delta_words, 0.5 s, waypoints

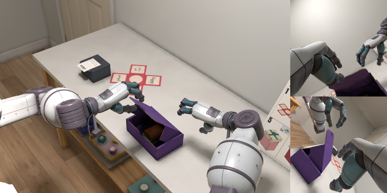R 181 876 900, -24 80 54, -74 -52 43, 85, tips 21 5 153, 30 110 155, 6 110 154. L -32 786 898, 56 69 46, -53 72 -44, 20, tips 21 -37 153, 30 -78 155, 6 -78 154. Base. Camera 1034, 0 64 76, 100 0 0

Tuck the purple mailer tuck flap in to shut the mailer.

R left 70 down 27 away 103 tipnear 4 ccw 6 tipleft 11 open 1t500500500i500500500m500501500 L right 0 tipaway 0 close 1t500500500i501500500 B500500500
